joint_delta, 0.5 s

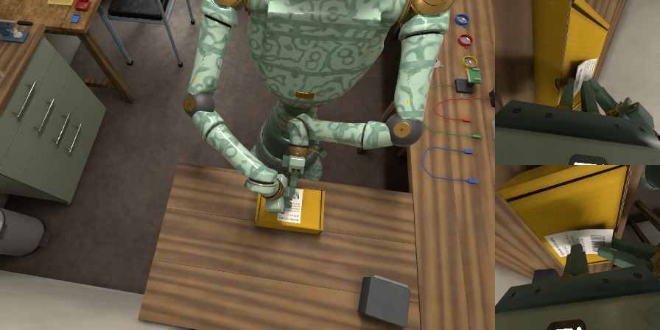R joints 49 18 -65 77 86 -79 -19, 473 -14 955, 5 43 -90, -100 2 -4, 0. L joints 61 7 -117 97 34 -106 60, 420 -4 948, 81 -1 -58, 58 -2 81, 14. Torso joints 488. Base. Camera 719 -90 1893, -36 -7 -93, -13 99 -3

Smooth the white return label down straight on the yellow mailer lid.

R495475496468484516488500 L491564525629525393523500 B500500500
